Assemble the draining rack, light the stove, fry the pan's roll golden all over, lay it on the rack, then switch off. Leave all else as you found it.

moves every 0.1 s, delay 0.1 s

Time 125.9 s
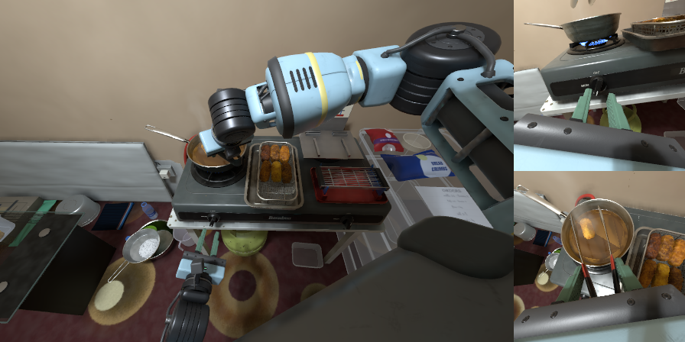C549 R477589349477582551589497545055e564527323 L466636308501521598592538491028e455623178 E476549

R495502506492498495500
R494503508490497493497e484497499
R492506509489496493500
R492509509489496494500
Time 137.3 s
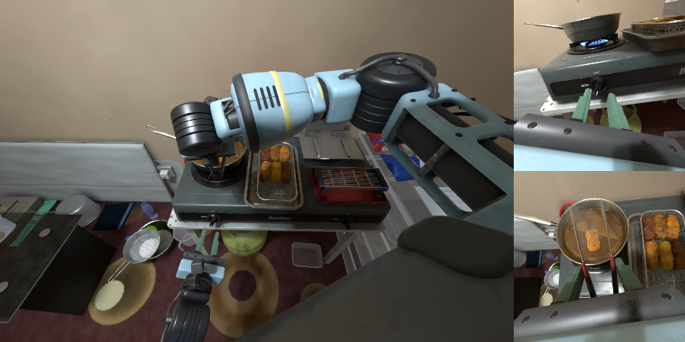C549 R472591345493581558599498515055e552536323 L466637308501521598592538491028e454623178 E476549

hold
hold
hold
hold
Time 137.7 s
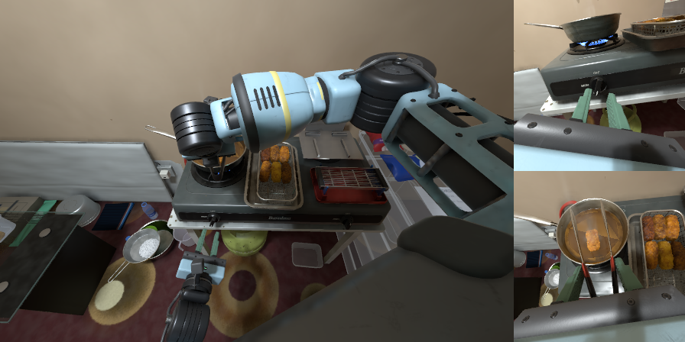C549 R472591345493581558599498515055e552536323 L466637308501521598592538491028e454623178 E476549

hold
hold
hold
hold
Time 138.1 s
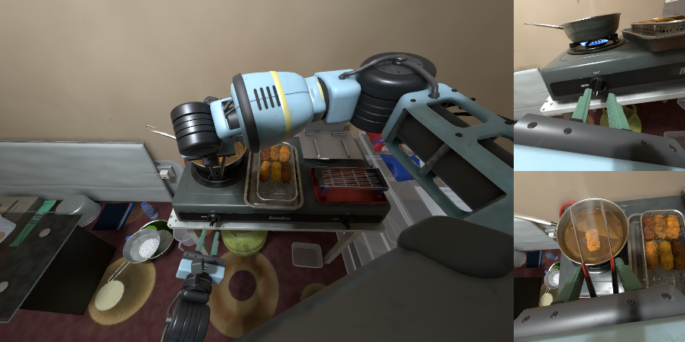C549 R472591345493581558599498515055e552536323 L466637308501521598592538491028e454623178 E476549

hold
hold
hold
hold
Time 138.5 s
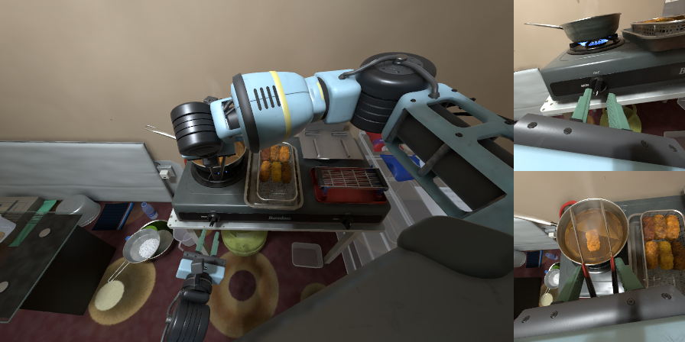C549 R472591345493581558599498515055e552536323 L466637308501521598592538491028e454623178 E476549

hold
hold
hold
hold
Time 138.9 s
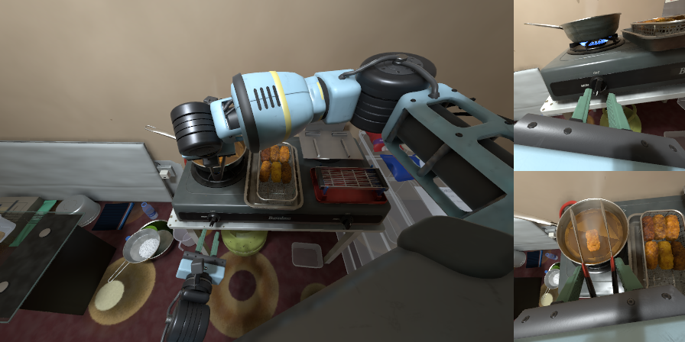C549 R472591345493581558599498515055e552536323 L466637308501521598592538491028e454623178 E476549

hold
hold
hold
hold
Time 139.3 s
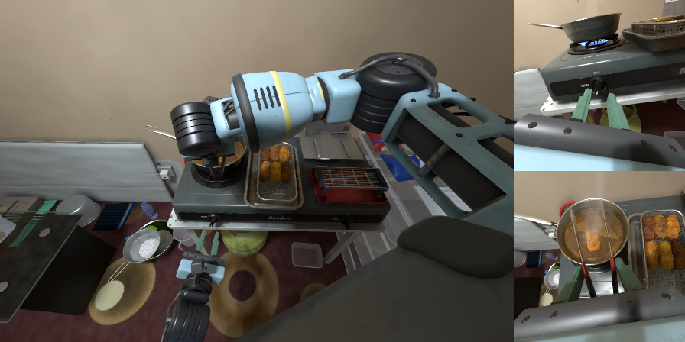C549 R472591345493581558599498515055e552536323 L466637308501521598592538491028e454623178 E476549

hold
hold
hold
hold
